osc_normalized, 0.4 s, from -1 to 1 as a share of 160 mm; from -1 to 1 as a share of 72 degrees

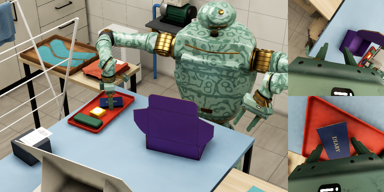R 368 -419 17, -1 1 -100, 87 49 0, 93. L 505 239 152, 21 -41 -89, 21 -87 45, 49. Base. Camera 1925 470 1186, -77 -35 -54, -40 92 -2

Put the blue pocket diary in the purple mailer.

[-0.003, 0.003, 0.001, 0.000, 0.000, 0.000, -0.56, 0.000, 0.000, 0.000, 0.000, 0.000, 0.000, 0.10, 0.000, 0.000, 0.000]
